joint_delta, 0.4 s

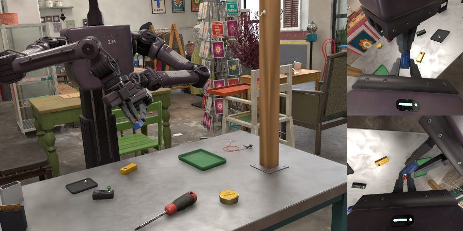R joints 81 39 -75 105 -74 -9 145, 518 -49 1034, 26 36 -90, -17 93 32, 10. L joints 46 39 -75 126 -10 -67 -137, 490 -20 1019, 78 -33 -53, -59 -67 -45, 24. Torso joints 771. Camera 1601 -486 1337, -85 47 -25, 49 87 -7

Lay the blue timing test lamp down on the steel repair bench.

R488500514501495493600508 L500500500499500499500476
